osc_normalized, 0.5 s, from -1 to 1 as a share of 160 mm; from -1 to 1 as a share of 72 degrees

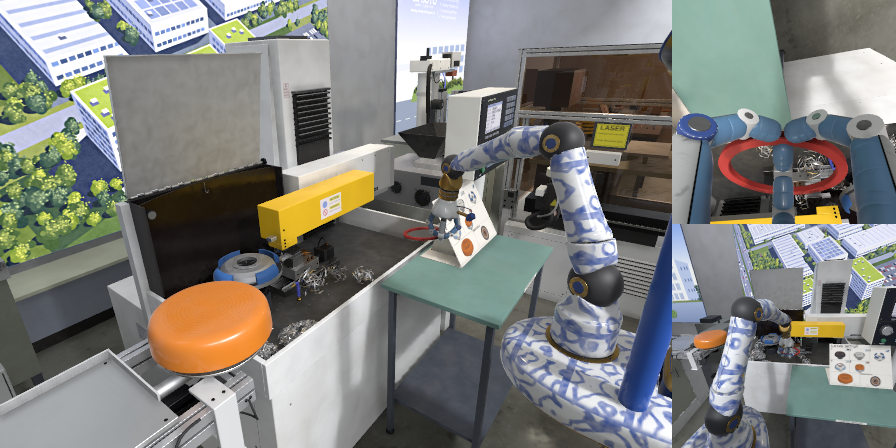R 515 -151 379, 11 -1 -99, 63 77 6, 8, tips 0 -12 131, 8 5 130, -13 7 132. Base. Camera -4 1013 947, 59 -71 -38, -78 -63 -4

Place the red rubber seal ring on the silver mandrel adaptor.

[0.001, 0.002, 0.000, 0.000, 0.000, 0.000, 1.00, -0.006, -0.005, 0.009, 0.000, 0.000, 0.000, 0.007, -0.003, -0.006, 0.099, 0.608, -0.001]
